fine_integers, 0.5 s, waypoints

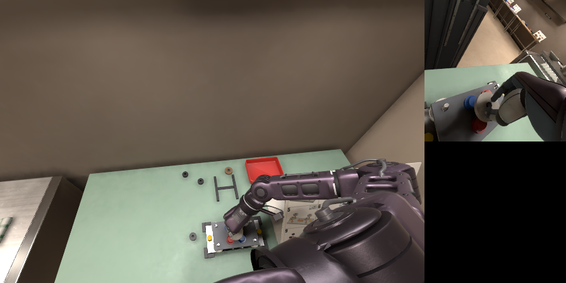R 232 -178 77, 0 0 -100, -20 98 0, 5, tips 13 27 103, 14 52 104, 6 37 57, -8 34 52, -18 34 47. Base. Camera 118 -36 759, 56 -27 -78, -44 -90 0
23203,-17815,7741,3127,-31238,44,541,1333,2665,10317,1371,5237,10374,570,3696,5708,-828,3395,5159,-1762,3370,4669,0,0,0

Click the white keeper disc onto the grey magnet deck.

23055,-17903,7084,3319,-31246,21,4170,1239,74,10376,1204,7700,10448,472,3654,6286,-824,3284,5397,-1795,3348,4808,-5,-15,-1
